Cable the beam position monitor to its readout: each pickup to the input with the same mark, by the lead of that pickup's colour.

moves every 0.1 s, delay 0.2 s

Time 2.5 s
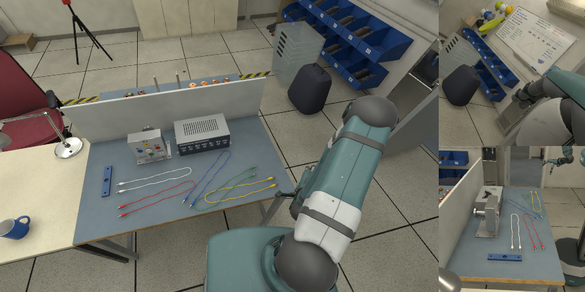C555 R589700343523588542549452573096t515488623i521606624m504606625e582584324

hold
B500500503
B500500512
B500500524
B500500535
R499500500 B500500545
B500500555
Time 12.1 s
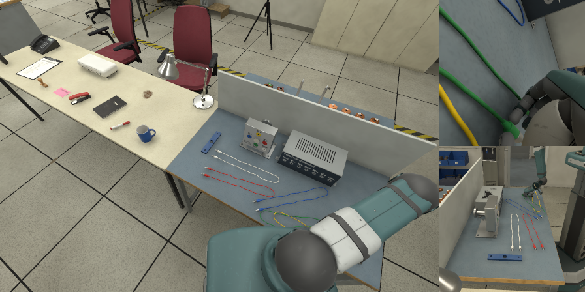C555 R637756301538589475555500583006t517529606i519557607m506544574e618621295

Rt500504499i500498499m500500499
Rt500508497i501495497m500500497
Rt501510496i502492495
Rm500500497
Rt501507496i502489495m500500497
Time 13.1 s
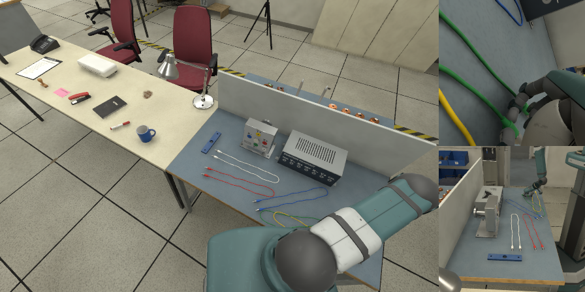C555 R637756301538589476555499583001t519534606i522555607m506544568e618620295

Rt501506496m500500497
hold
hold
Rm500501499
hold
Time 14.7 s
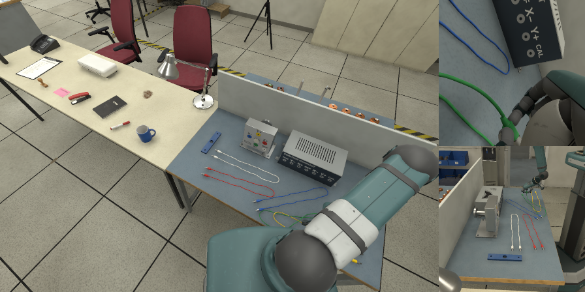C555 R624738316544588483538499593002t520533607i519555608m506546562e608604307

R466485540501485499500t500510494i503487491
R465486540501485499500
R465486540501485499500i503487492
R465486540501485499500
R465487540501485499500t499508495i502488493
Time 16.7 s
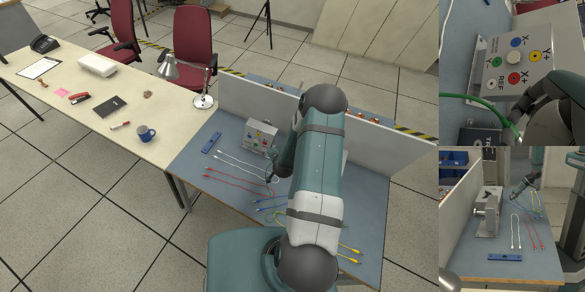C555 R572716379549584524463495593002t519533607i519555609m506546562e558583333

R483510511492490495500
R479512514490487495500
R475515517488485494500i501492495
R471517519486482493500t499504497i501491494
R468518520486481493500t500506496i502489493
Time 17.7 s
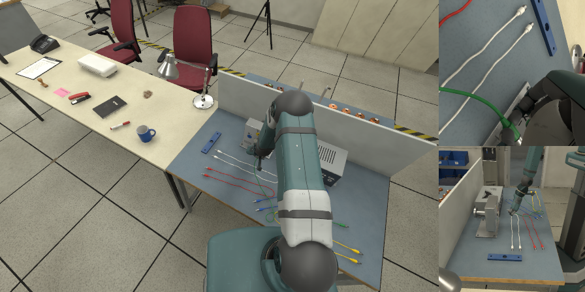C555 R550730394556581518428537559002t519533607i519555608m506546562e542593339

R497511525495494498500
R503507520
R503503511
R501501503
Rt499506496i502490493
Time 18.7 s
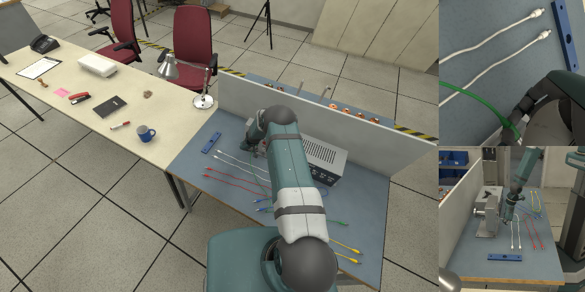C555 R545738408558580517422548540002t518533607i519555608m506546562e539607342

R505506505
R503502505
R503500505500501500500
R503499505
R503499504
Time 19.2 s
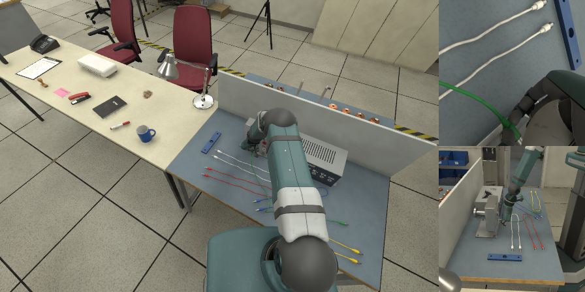C555 R547740410558580517422548541002t518533607i519555608m506546562e540610342

R502499503
R500497503
R499496503
R500495503t499503498i502491495
R501496503t498505497i502490494
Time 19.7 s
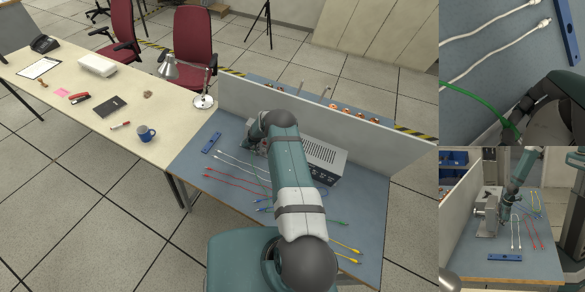C555 R548739412558580516423548541002t518533607i519555608m506546562e541611343

R501497503t499506496i503488493
Rt499508496i503487492
Rt499509495i503486491
Ri503485490
hold
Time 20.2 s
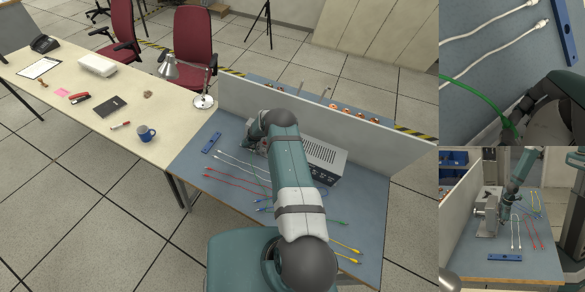C555 R548738412558580516423548541003t519533607i518556609m506546562e541610343

hold
hold
R502499505t499512493i503484488m500499501
R504498508500501500500t501521487i505477481
R505498509t501523484i505475478
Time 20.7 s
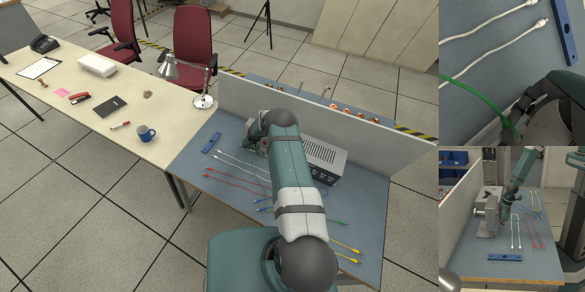C555 R548738412558580516423548541002t519533607i520555609m506546562e541610343

R506497510
Ri506475477
Rt502524482i505475479
R502497505
R501498503
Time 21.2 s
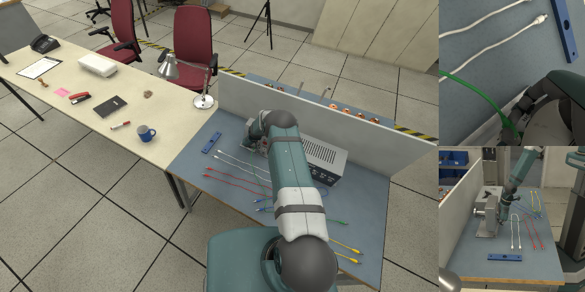C555 R550738414559580515423549541002t519534607i519556609m506545563e542612343

hold
R501498502
hold
hold
R500498501
R499498499
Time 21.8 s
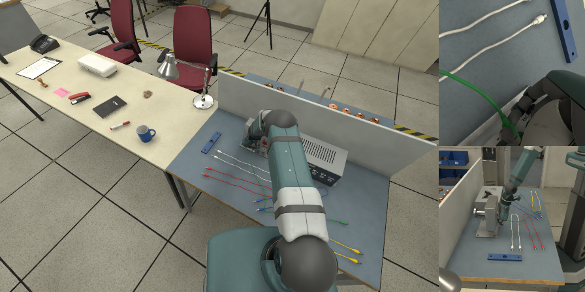C555 R549738414558580515423548541001t520534607i519556609m506545563e541612343

hold
hold
R500499500t501520487i504479484
Rt500507496i501492495
Rt500499500i500501500
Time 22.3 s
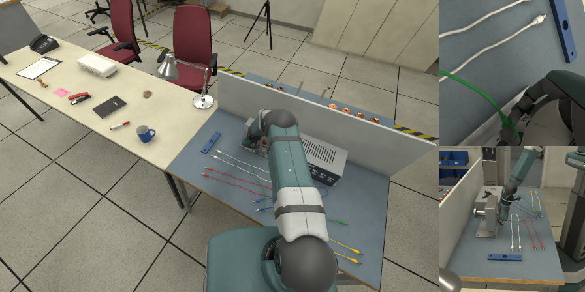C555 R548738414558580515423548542001t519534607i519556609m506545563e541611342

Rt500497500i500503500
Rt500495500i500505500
Rt499490499i499512498m500499505
Rt498494499i498509498m500498507
Rt498498499i499505499m500499507
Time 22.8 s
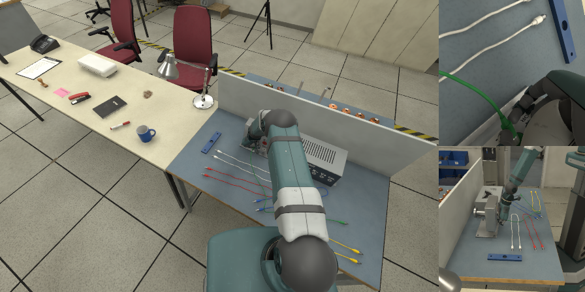C555 R549738414558580516423548542007t519530607i519560609m506545563e541611343

R499499499t499502500m500500506
R493494494500498500500i500499500m500501504
R486488486500497500500
R480483477500496500500m500500502
R479481469500496500500m500500501
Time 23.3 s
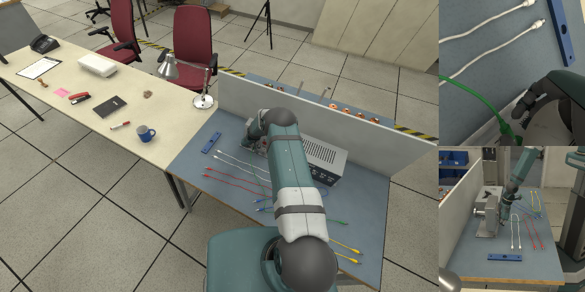C555 R546736412558580517422548540014t517527607i517567608m506543573e540609342

R495484461501501501500
R514489455503508502500
R531495456504513503500
R542499460504515503500
R546501463504517503500
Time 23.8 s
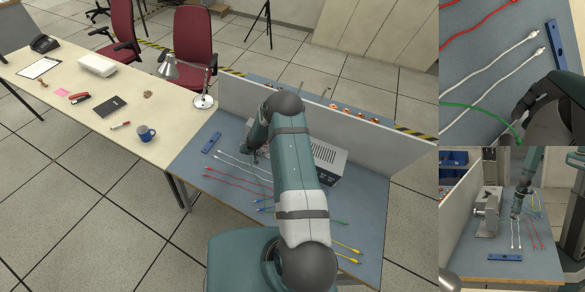C555 R545728393557580518423545545013t517527607i517567608m506543574e538592339

R548502464504518503500
R549502464504519503500
R550502464505520502500
R550501465505520502500
R550500465505520502500
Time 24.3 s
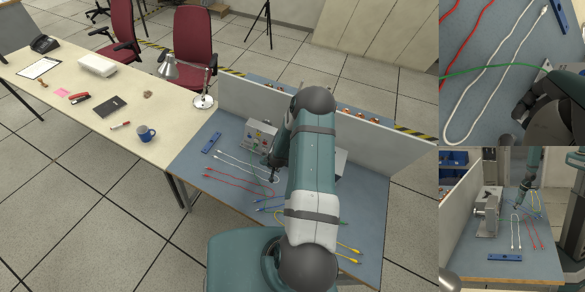C555 R569729372556582505441536572013t517527607i517567608m506543574e554587336

R550500464505521502500
R550501463506521501500
R550502464506521501500
R550504464506522501500
R549508464506522501500
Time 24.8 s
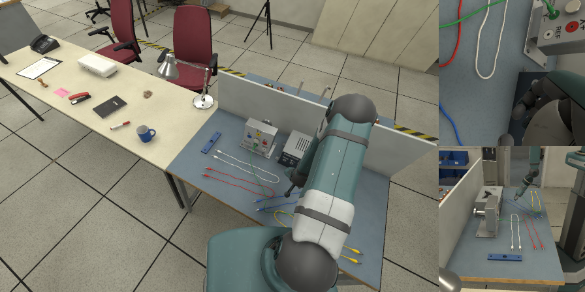C555 R595729353553585492473525593013t517527607i517567608m506543574e575587329

R549510463506521500500
R549512464506521500500
R548514464506521500500
R547516464506520499500
R547518464506519499500
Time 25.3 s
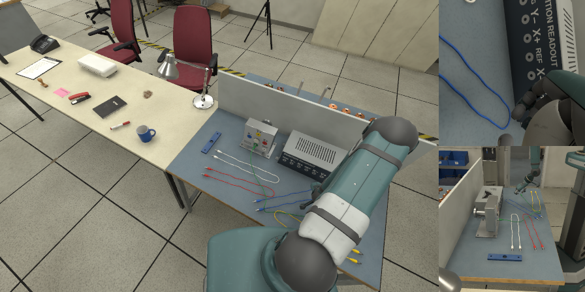C555 R620734333546587482512514598013t517527607i517567608m506543574e596594318

R546519465506519499500
R543519467506517498500
R538517471505515498500
R531515476504512499500
R518509486
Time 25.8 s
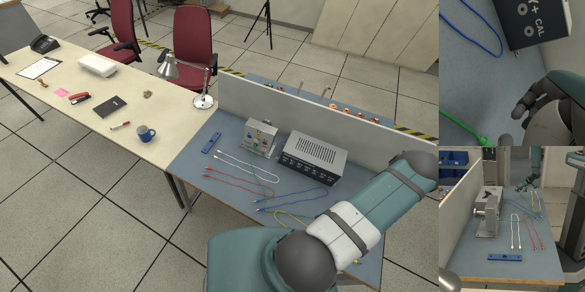C555 R644744315540589477546503589013t517527607i517567608m506543574e612606302

R506502495500502499500
hold
hold
R497508501500499500500
R494516503
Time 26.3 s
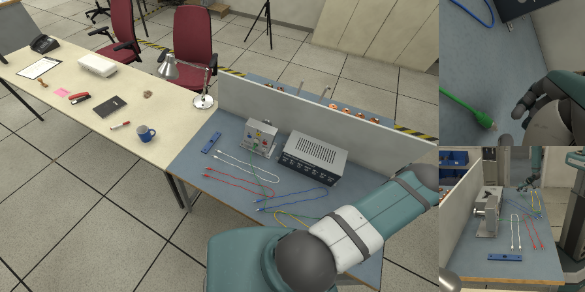C555 R650747310539589476553500585013t517527607i517567608m506543574e616611296

R494518504500499500500
R496516503500499500500
R498513501
R499509501
R500505501
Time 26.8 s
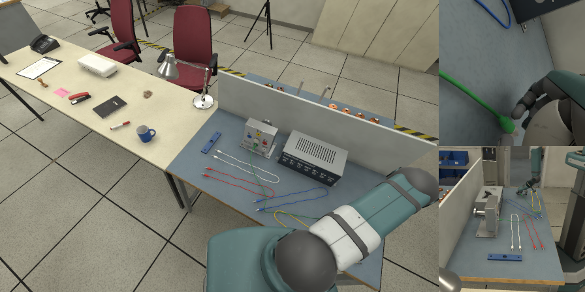C555 R648755311539589477552500586013t517527607i517567608m506543574e616618297

hold
hold
Rt501505500i501496501
hold
hold
Ri500496500
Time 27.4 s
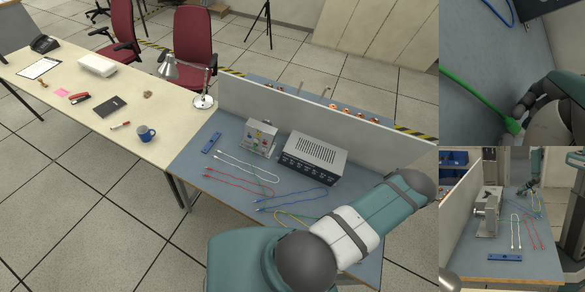C555 R648756312539589477552499586010t517529606i518565607m506543574e616620298

Rt500502500i500496500
Rt500498501i500496501
Rt500496500i500496501
Ri500496501
Ri500496501
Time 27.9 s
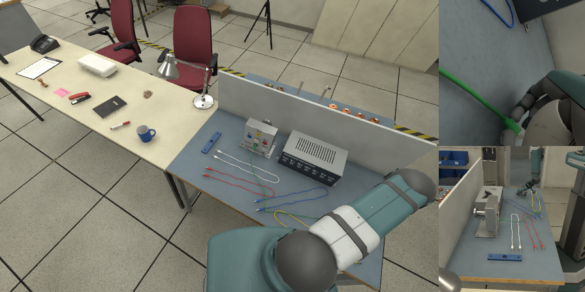C555 R648756312539589477552499586005t517532606i518560607m506543574e616620298

Ri500496501
Ri500496501
Ri500496501
Ri500496501
Rt500502500i500499500
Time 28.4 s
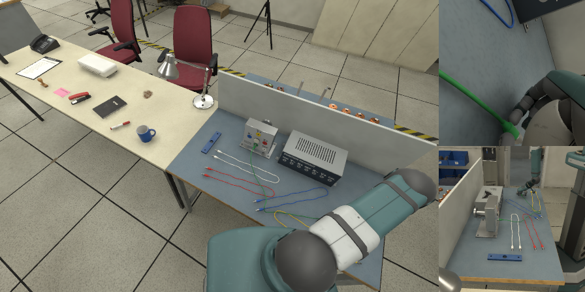C555 R649756312539589477552499586006t517528606i519556607m506543574e616620298

Rt501506499i501497498m500500498
Rt501509497i502493496m500500497
Rt501509496i502492495m500500497
Rt500508496i501489495m500500497
Rm500500497
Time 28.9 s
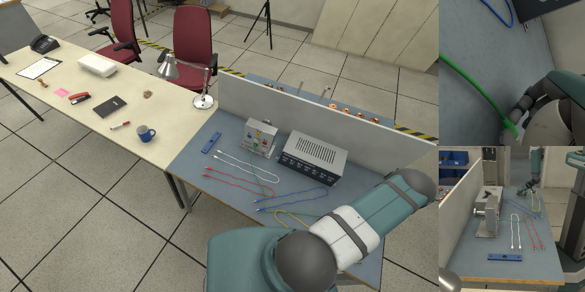C555 R649756312539589477552499586002t518532606i520555607m506544572e616620298

Rm500500497
Rm500500497
hold
R497506497t502507496m500500497
hold
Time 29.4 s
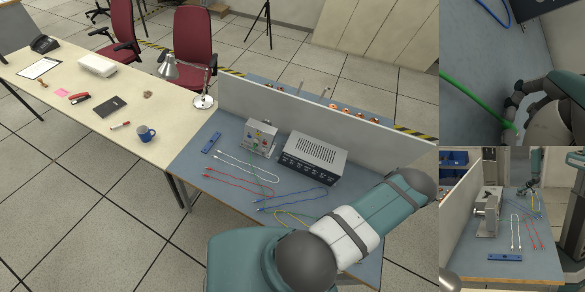C555 R649755313539589478552499585000t517534606i525554607m506544567e616619298

Ri496492496m500500497
hold
hold
Ri497491495m500501499
hold
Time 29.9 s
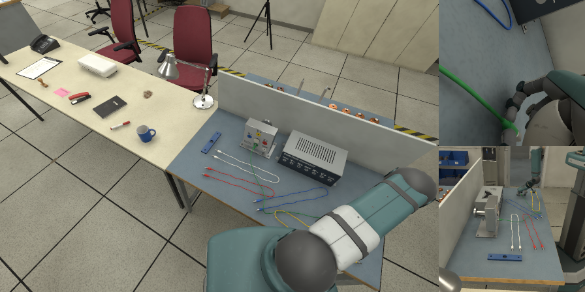C555 R648756313539589478552499585000t517534606i524554608m507544564e616619298

R500503497t501508495i497489494
R500495498t501509494i498488493
R499484500499499500500
R495472506499497499500t501507496i498488493
R489466513499495499500t501503498i500491494
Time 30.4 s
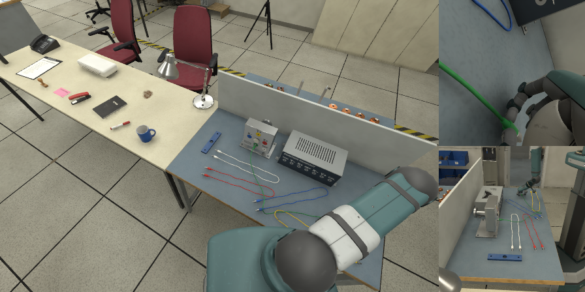C555 R647754312539589477552500586001t517534606i522556609m506545563e615618298

R481465523500492498500t501501498
R475467531500489497500t501503497i502490493
R471471535500487497500t501505497i502489493
R470474537500487497500t500506496i501488492
R469475538500487497500t500507496
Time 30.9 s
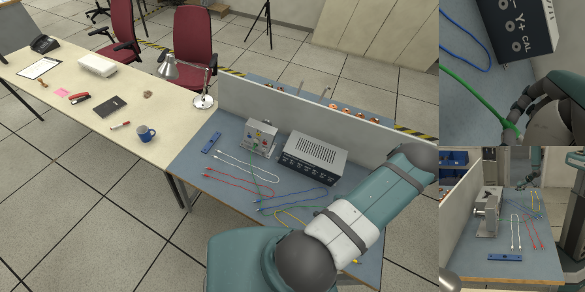C555 R638736324545588483538498592001t517534606i521555609m506545563e610602305

R469475538500487498500t501508495
R469475538501487498500t501509495i501486490
R470477536501487497500i503485489
R474480532501489497500
R479484525501492499500t501507496i503487491
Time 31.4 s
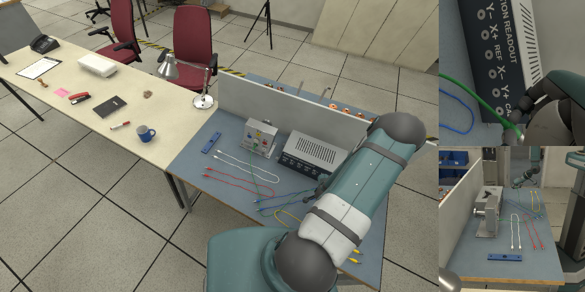C555 R623722344552585496514496599001t516534606i519556609m506545563e595589316

R488491515501495500500t501505497
R496497505500498500500t500501499i502492495m500501499
hold
hold
hold
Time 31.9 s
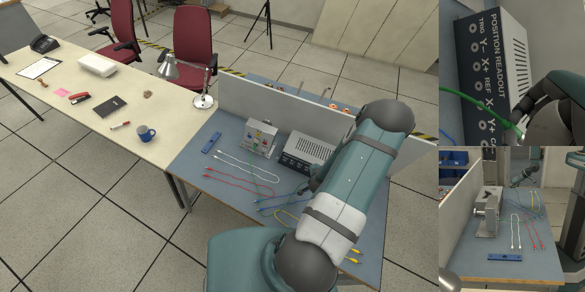C555 R616716353554584502504496600002t516534606i519556609m506545562e587583320

R495504503498497499500
R491508506494493498500
R488511509491489497500
R485513511490486496500
R481517513488484495500
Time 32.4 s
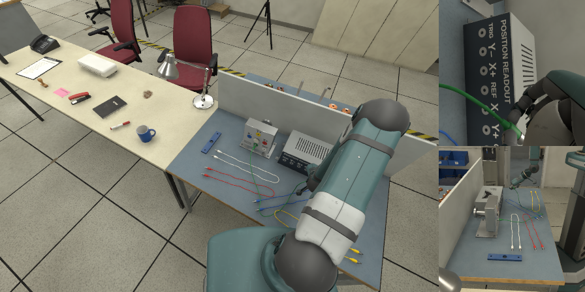C555 R613718355556583501496501600002t516534606i519555609m506546562e586584321

R479519514487481495500
R478519515486480495500t500502498i501491494m500499501
R477519515486480495500t500504498i501490493
R476519515487479495500t500505497i502488492
R476520515487479495500t500504498i503489493
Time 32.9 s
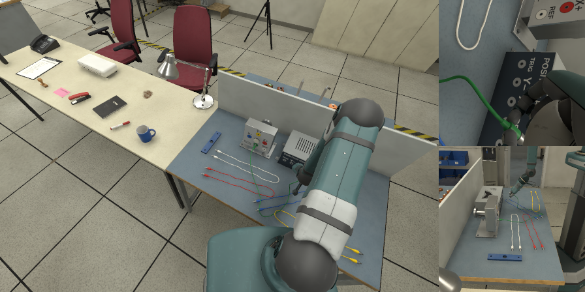C555 R603728362563577502465527590002t516534606i519555609m506545562e579589328

R478520516488479495500t500502498i502491494
R480520517489479495500
R486519521490482496500t500504498i502490493
R493516525492486497500t500505497i502488492
R499512524495492499500t500506497i503487491
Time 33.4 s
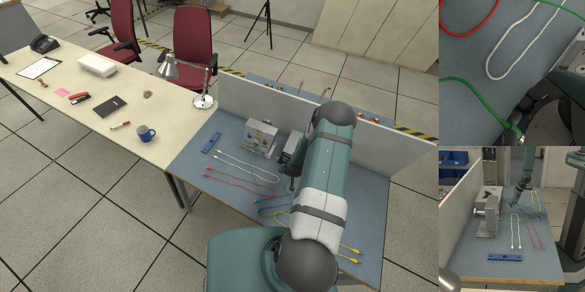C555 R593739371569572511438549562001t516534606i518555609m506545563e571597334

R503507520498497500500t501507496i503486490
R503503512499499500500t501508496
Rt501504497i502489492
Rt501501499i502492495m500501499
R499500500501500500500
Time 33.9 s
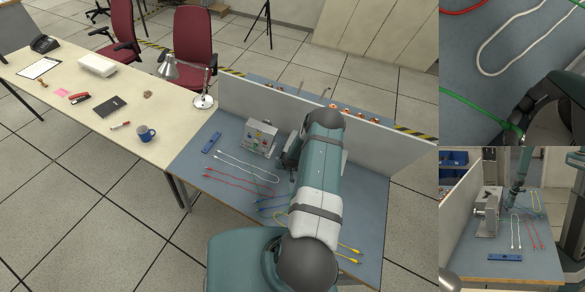C555 R593743381569572513433554551001t515534606i519555609m506545563e569604337

R500500500
hold
R501500500499500500500
R503500500496501502500
R505501499492502504500
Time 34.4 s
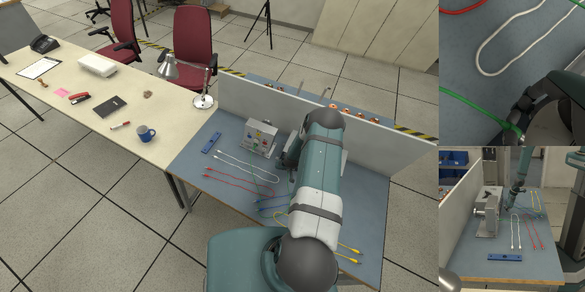C555 R593743381569571514433554551002t515534606i520555609m506546562e569605337

R507502499490503504500
R507502499490503504500
R505501501494502503500
R503500503
R503500505
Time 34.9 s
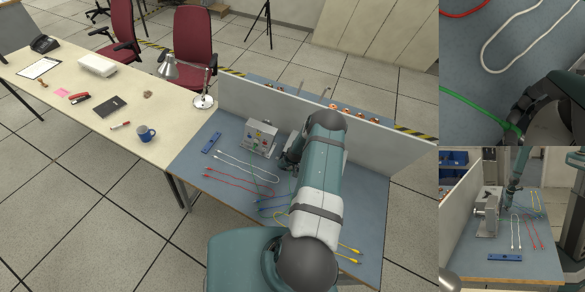C555 R596744380564577500432557546002t515534606i520555609m506546562e570606336

R503499506
R502499505
R500500503
R498499503
R497498504500499500500
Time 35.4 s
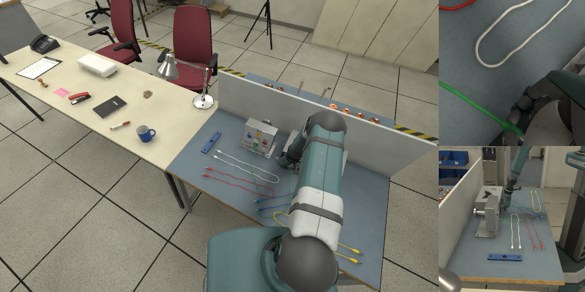C555 R597744382564577499432557546002t515534606i520555609m506546562e571607336

R497498504
R498498503t500502498i501492494m500499501
R499499502t500504497i501490493
Rt500506496i501489492
Rt499507496i501488491
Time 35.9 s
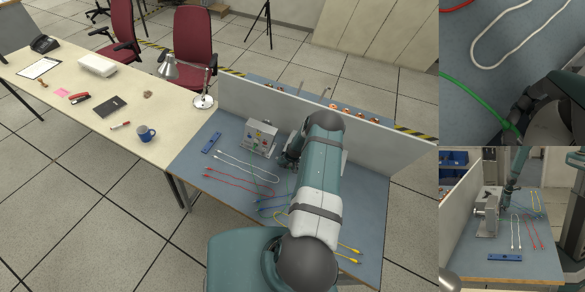C555 R596744384564577500431557545002t516533606i520555609m506545562e570607337

Rt500508495i502487490
R500499502t500512493i502483487
R502499506t502520487i505477480
R505498509t503523484i506475476
R506498511
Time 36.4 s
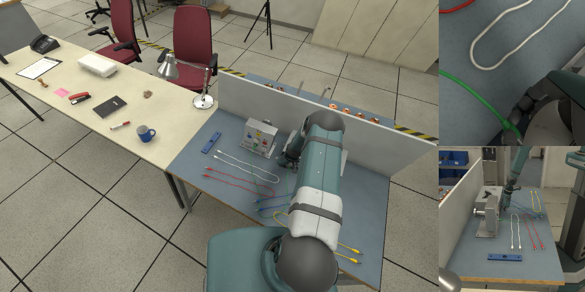C555 R596744384564577499431557545002t516533607i519555609m506545563e570607337

R506498511t502523484i506474476
R506498510
hold
R503498505t505524482i506475478
R501498504
